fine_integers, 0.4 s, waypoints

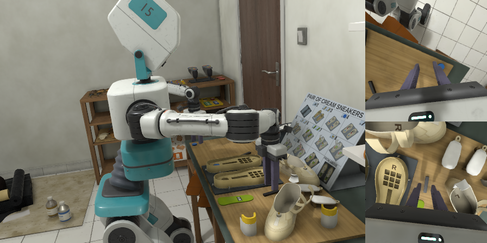R 477 -178 53, 0 0 -100, 20 -98 0, 34. L 293 367 60, 0 0 -100, -54 84 0, 46. Base. Camera 83 -1161 635, 9 95 -29, 99 -12 -10
47728,-17755,5349,31236,3164,-31,3365,29301,36720,6027,8892,-30105,4,4577,0,0,0

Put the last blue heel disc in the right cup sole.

47738,-17763,5346,31225,3163,-29,3364,28582,42672,5450,5714,-30928,-91,4577,-8,4,-1
